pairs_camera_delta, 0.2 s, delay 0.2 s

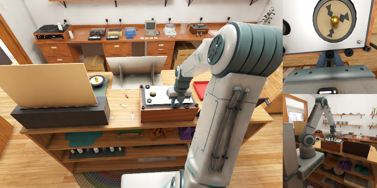R 194 63 764, 0 71 70, 100 -3 3, 28. Base. Head -3 45. Camera 737, 0 -71 -70

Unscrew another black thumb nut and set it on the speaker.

position x=+0 y=+7 z=+6 rotation rx=+0.3 ry=+0.1 rz=+0.1 grip=-28 | base forward=+0 left=+0 turn_left=+0.0
